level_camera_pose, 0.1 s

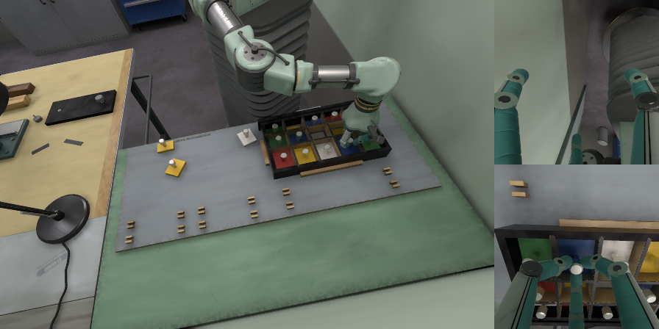R 257 607 436, 0 100 -1, -95 0 32, 14, tips 0 -16 146, 13 7 146, -14 7 146. L 258 326 872, 23 92 33, -69 39 -61, 142, tips 0 82 147, 71 -41 147, -71 -41 147. Base. Camera 679, -9 85 52, 99 11 0
R564652359500600499405500532014t500500500i500500500m500500500 L565581468523592533431539439142t500500500i500500500m500500500 B500500500

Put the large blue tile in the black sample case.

R564654359500600499405500532000t500512494i484491491m515491491 L565581468523591533431539439142
